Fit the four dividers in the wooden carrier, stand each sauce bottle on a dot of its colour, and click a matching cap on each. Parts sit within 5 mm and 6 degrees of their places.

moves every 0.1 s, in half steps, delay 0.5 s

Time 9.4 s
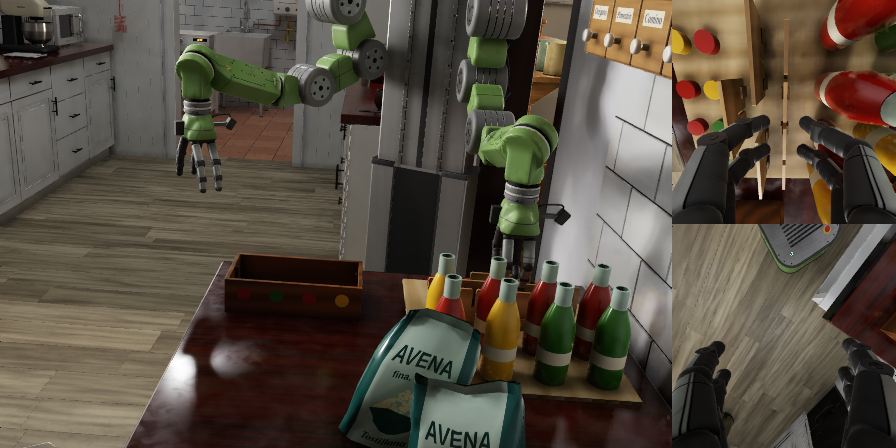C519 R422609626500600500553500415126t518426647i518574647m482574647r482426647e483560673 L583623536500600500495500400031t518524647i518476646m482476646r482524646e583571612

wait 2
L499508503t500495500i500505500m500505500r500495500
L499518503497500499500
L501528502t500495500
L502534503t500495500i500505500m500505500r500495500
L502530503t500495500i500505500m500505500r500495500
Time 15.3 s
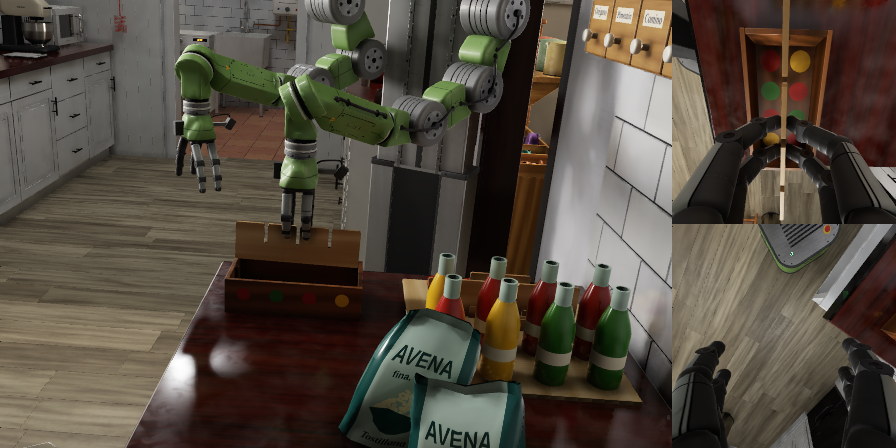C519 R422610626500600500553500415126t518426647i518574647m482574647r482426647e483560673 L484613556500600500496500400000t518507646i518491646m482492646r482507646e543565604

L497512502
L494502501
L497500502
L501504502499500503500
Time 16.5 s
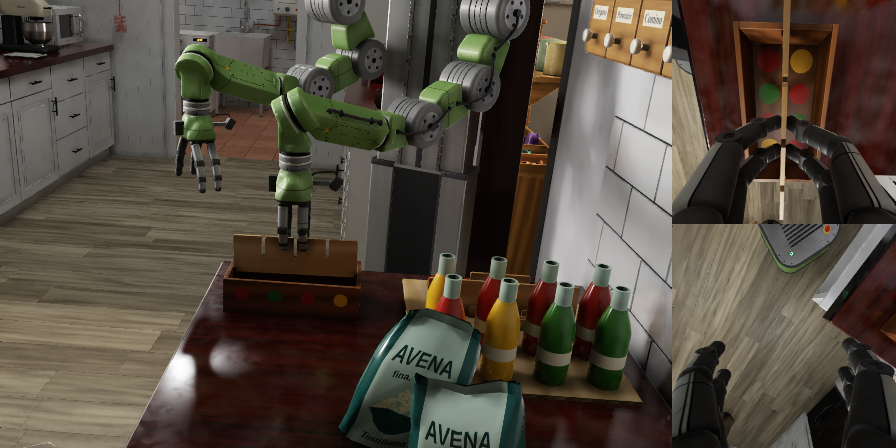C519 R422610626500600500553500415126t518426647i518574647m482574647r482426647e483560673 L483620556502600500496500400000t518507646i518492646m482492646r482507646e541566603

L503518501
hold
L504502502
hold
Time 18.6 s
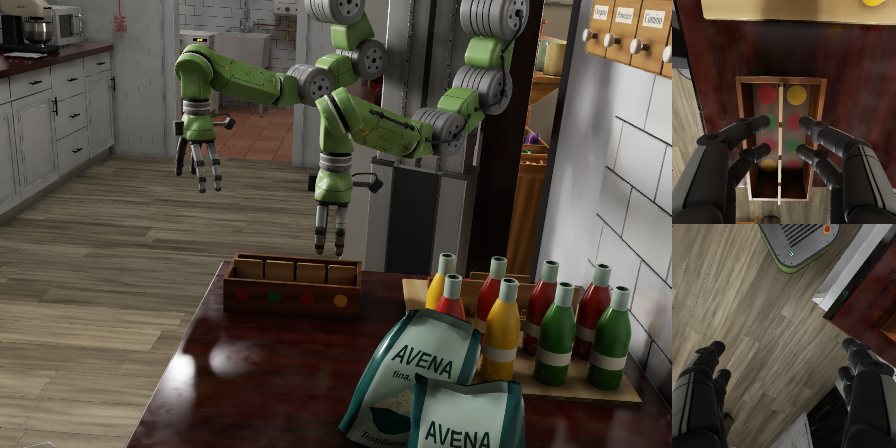C519 R422610626500600500553500415126t518426647i518574647m482574647r482426647e483560673 L503618554499600500496500400031t518523647i518476646m482476647r482523646e554572607

L616510486
L613514488
L600522489
L584524490
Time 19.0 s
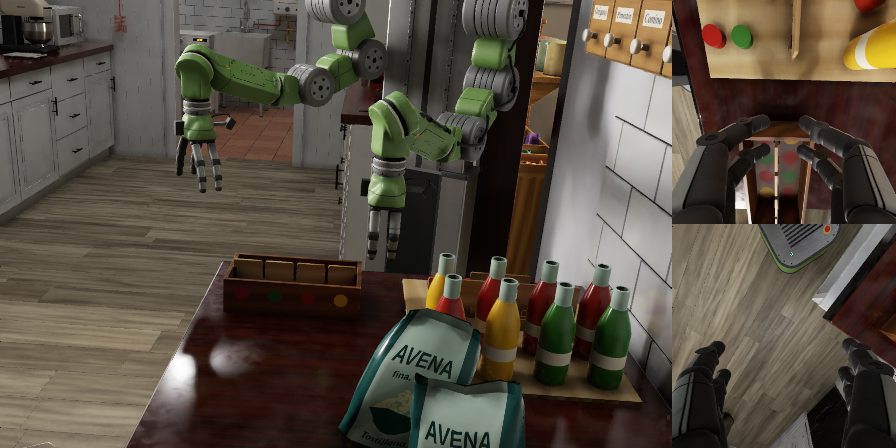C519 R422609626500600500553500415126t518426647i518574647m482574647r482426647e483560673 L527618551499600500496500400031t518524647i518476646m482476647r482524646e567574613

L560522493
L537516495
L518508498
hold
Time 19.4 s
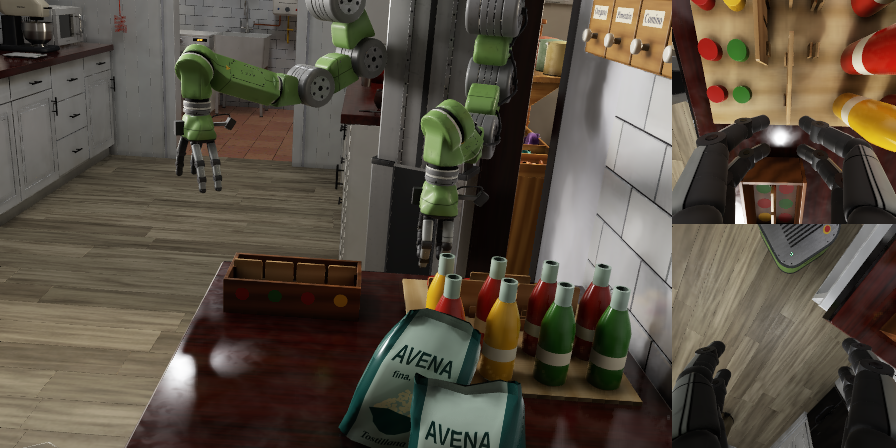C519 R422609626500600500553500415126t518426647i518574647m482574647r482426647e483560673 L551620548499600500496500400031t518524647i518476646m482476647r482524646e576574618

hold
hold
hold
hold
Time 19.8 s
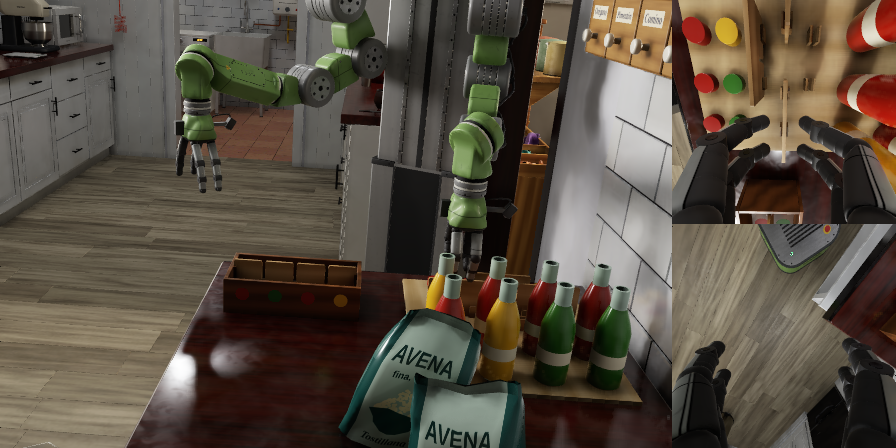C519 R422609626500600500553500415126t518426647i518574647m482574647r482426647e483560673 L562624546499600500496500400031t518524647i518476646m482476647r482524646e579576620

L499498503
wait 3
L501508502t500495500i500504500m500505500r500496500
L501518502
L501526502t500495500i500504500m500505500r500496500
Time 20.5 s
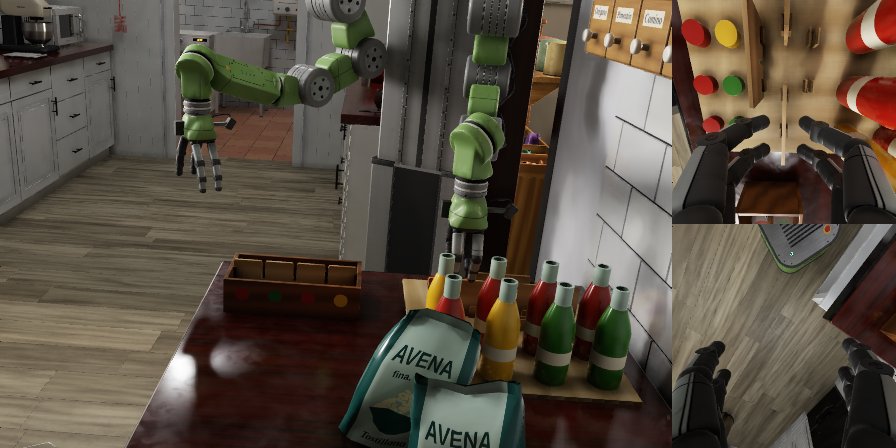C519 R422609626500600500553500415126t518426647i518574647m482574647r482426647e483560673 L562624546500600500496500400031t518524647i518476646m482476647r482524646e579576620

L501530502t500495500i500504500m500505500r500496500
L501528502t500495500i500504500m500505500r500496500
L501520502t500495500i500504500m500505500r500496500
Lt500495500i500504500m500505500r500496500
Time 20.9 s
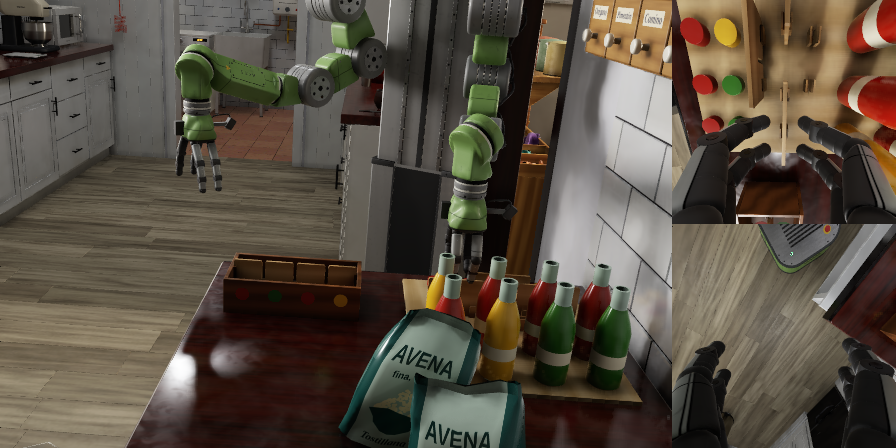C519 R422609626500600500553500415126t518426647i518574647m482574647r482426647e483560673 L562626546500600500496500400027t518521647i518478646m482478647r482522646e579576620

Lt500495500i500504500m500505500r500496500
Lt500495500i500504500m500505500r500495500
Lt500495500i500504500m500505500r500495500
L501500502t500499500i500504500m500505500r500495500
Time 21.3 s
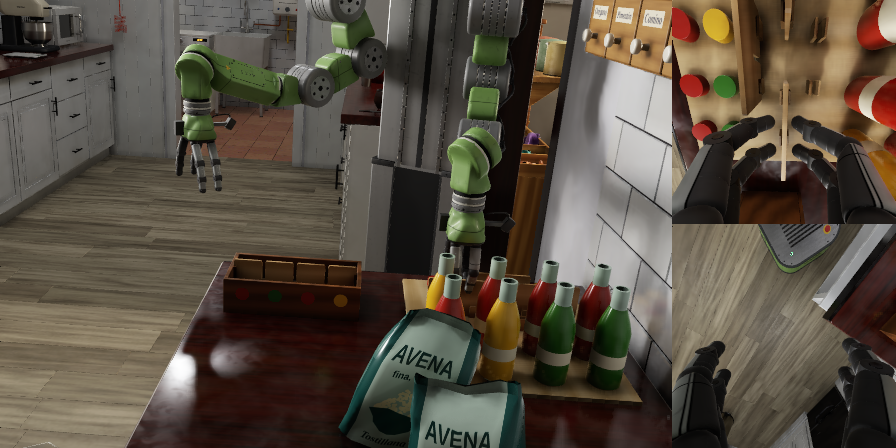C519 R422609626500600500553500415126t518426647i518574647m482574647r482426647e483560673 L562632546500600500496500400016t518515647i518482646m482484647r482517646e579578621

Li500504500m500501499r500495500
Lt500501499i500504500m500500499r500495500
Li500505500r500500499
L501498502t500495498i500504498m500507498r500496498
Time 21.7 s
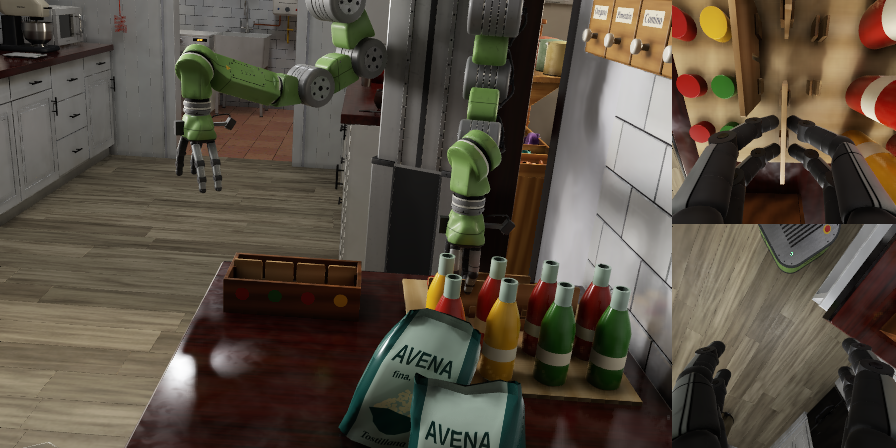C519 R422609626500600500553500415126t518426647i518574647m482574647r482426647e483560673 L562632546500600500496500400006t518509647i518487646m482490647r482512646e580579621

L501486502t500491497i500510495m500513495r500489495
L501468502t500487495i500515492m500518492r500482492
L501442502
L501422502i500515492
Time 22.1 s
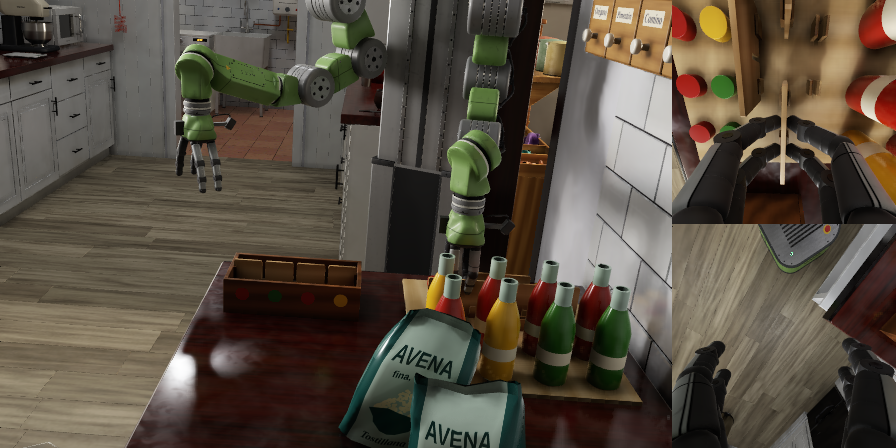C519 R422609626500600500553500415126t518426647i518574647m482574647r482426647e483560673 L562632546500600500496500400003t518510647i518490647m482490647r482509647e580579621

L495416503500496500500
L486422504500492500500
L469444503500484500500
L451468505502476499500
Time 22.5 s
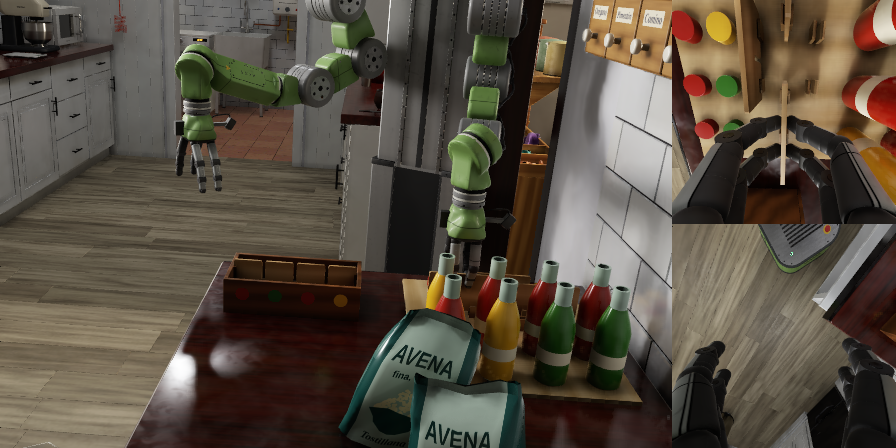C519 R422609626500600500553500415126t518426647i518574647m482574647r482426647e483560673 L562629546500600500496500400000t518508646i518492646m482492646r482508646e579578621

L434486508503470501500
L425494509501464502500
L421500509500462500500
L419500511500460500500
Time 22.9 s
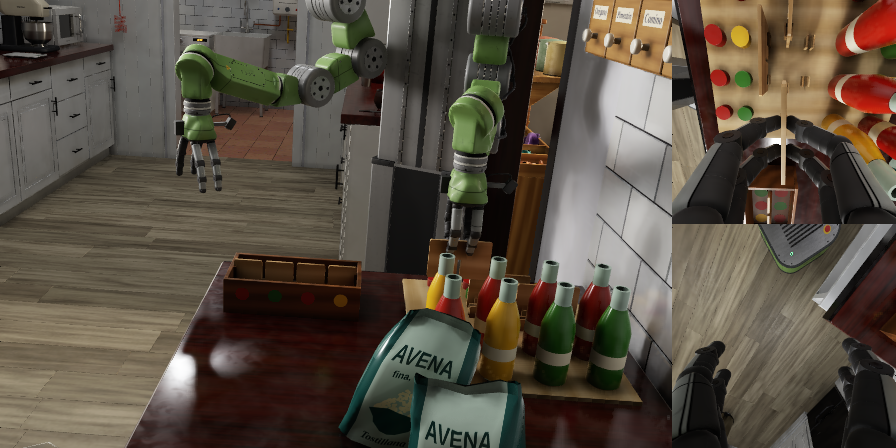C519 R422609626500600500553500415126t518426647i518574647m482574647r482426647e483560673 L560611547500600499500499400000t518507646i518491646m482492646r482508646e579571619

L419498511499460503500
L419498511499462503500
L419498511500462500500
L421498509500460500500
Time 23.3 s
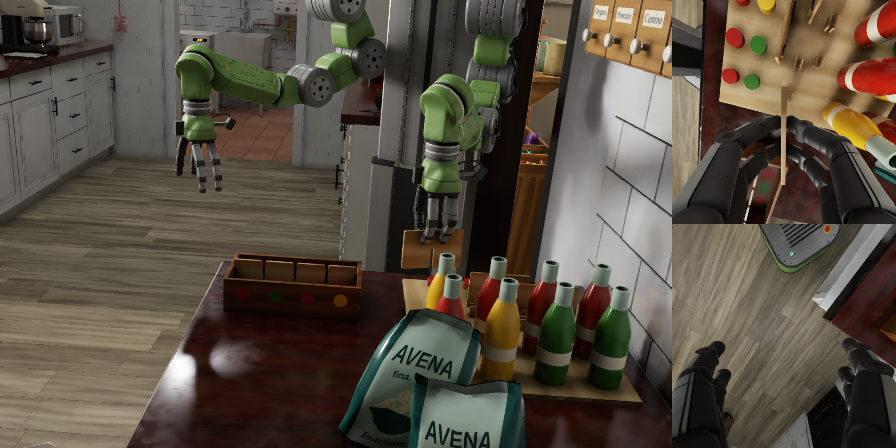C519 R422609626500600500553500415126t518426647i518574647m482574647r482426647e483560673 L545609548500600500524500403000t518507646i518491646m482492646r482508646e575570616

L421498509499460503500
L419498511499462503500
L419498511499462503500
L421498509498460501500
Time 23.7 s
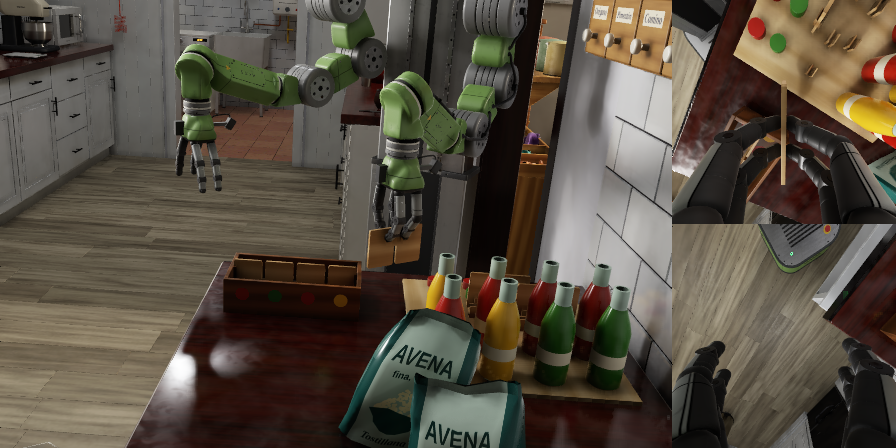C519 R422609626500600500553500415126t518426647i518574647m482574647r482426647e483560673 L528609550500600500550500413000t518507646i518491646m482492646r482508646e568572612

L421498509498460501500
L421496509499460503500
L421496509501460502500
L421498509501462502500
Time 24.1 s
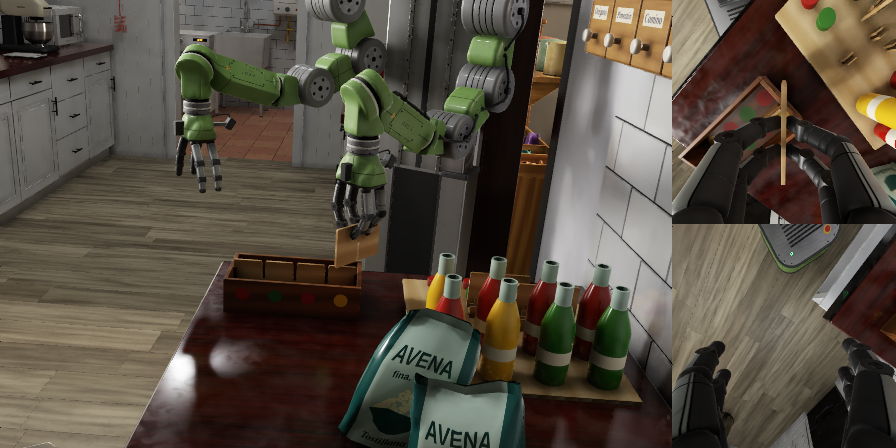C519 R422609626500600500553500415126t518426647i518574647m482574647r482426647e483560673 L510609552501600500573500431000t518507646i518491646m482492646r482508646e559572607

L421500509499462503500
L424502510499462503500i500515493m500517491
L433504509499464503500
L445506506499470503500
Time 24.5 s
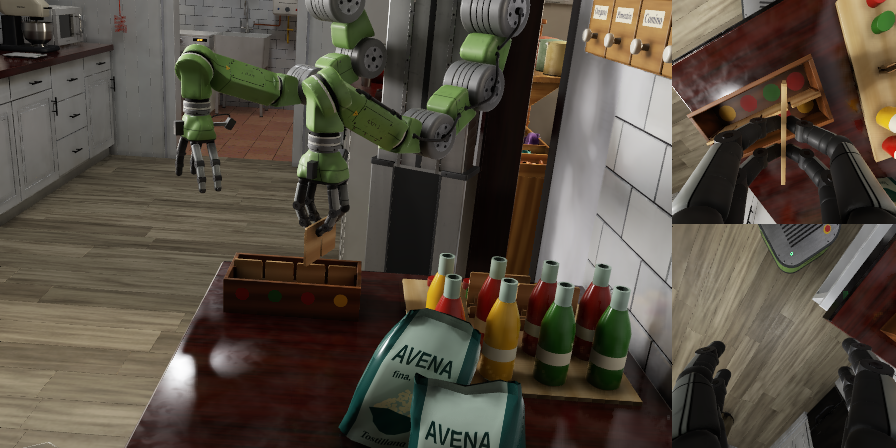C519 R422610626500600500553500415126t518426647i518574647m482574647r482426647e483560673 L495609554501600500588499452000t518507646i518491646m482492646r482508646e548572603

L463506505498478501500
L479504504498486501500
L492502503499494503500
hold
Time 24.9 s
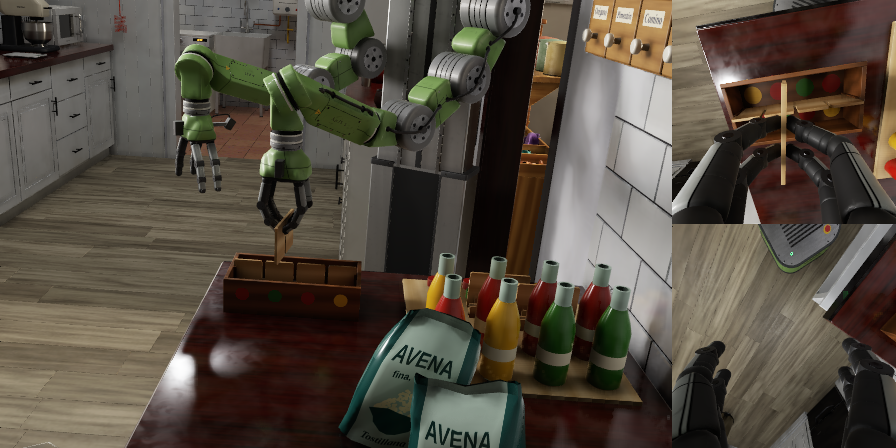C519 R422610626500600500553500415126t518426647i518574647m482574647r482426647e483560673 L475610556501600500598499482000t518507646i518491646m482492646r482508646e536567601

hold
hold
hold
hold
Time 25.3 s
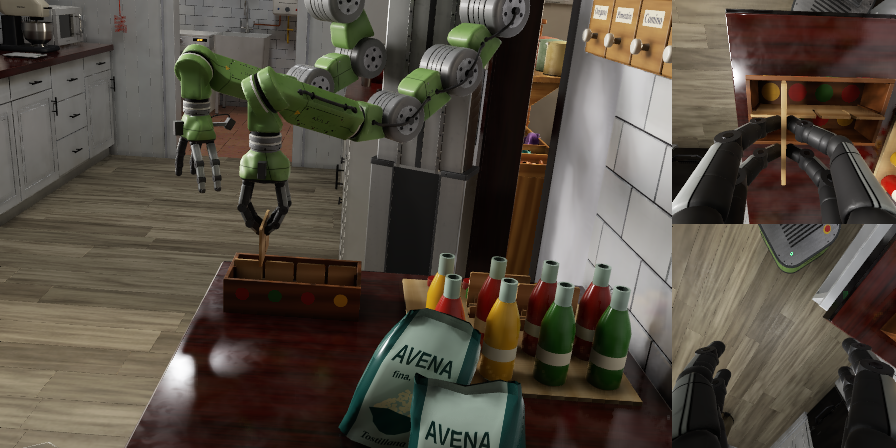C519 R422610626500600500553500415126t518426647i518574647m482574647r482426647e483560673 L468611557501600500600499496000t518507646i518491646m482492646r482508646e530563600

hold
L504498500t500489495i500514494m500517492
hold
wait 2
L506502499500504500500
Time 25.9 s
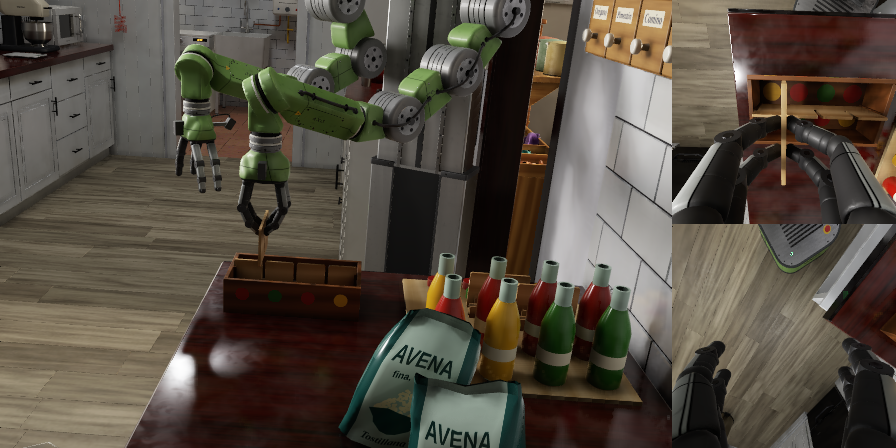C519 R422610626500600500553500415126t518426647i518574647m482574647r482426647e483560673 L467611557500600500600500496000t518507646i518491646m482492646r482508646e530563600

L507508496500506500500
L508514497
L504518500
L503524501
L503530501
L504540502
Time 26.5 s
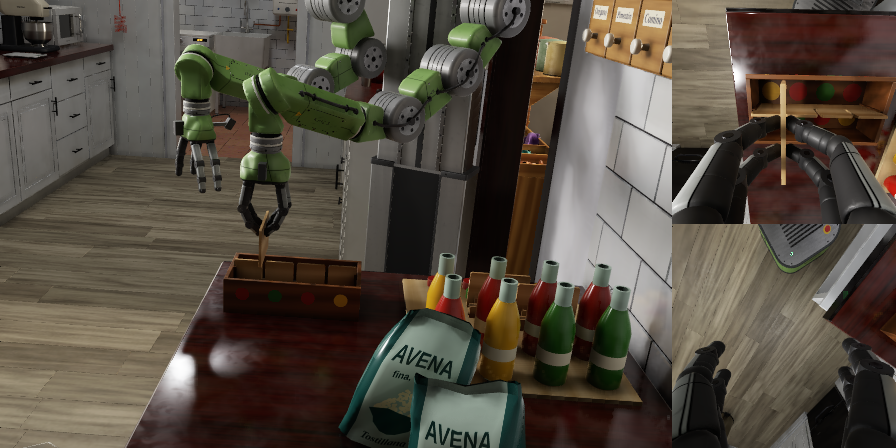C519 R422610626500600500553500415126t518426647i518574647m482574647r482426647e483560673 L468612556500600500600500494000t518507646i518491646m482492646r482508646e530563600

L504548502
L504552502
L503552501
L503542501
